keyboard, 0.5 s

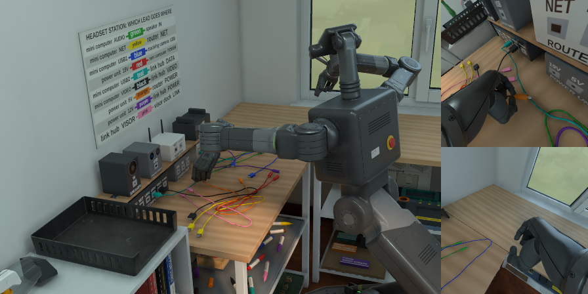R 361 639 2068, -40 91 8, 20 0 98, 6, tips 17 32 107, 18 62 108, 7 43 74, -10 40 66, -21 39 60. L -128 889 1826, -14 98 16, 58 -5 81, 0, tips 13 -42 104, 19 -53 107, 6 -45 63, -10 -42 56, -22 -42 51. Base. Camera 907, -2 38 92, 100 6 0

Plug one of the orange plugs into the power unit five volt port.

L> a12 f13 s20 k3 e7
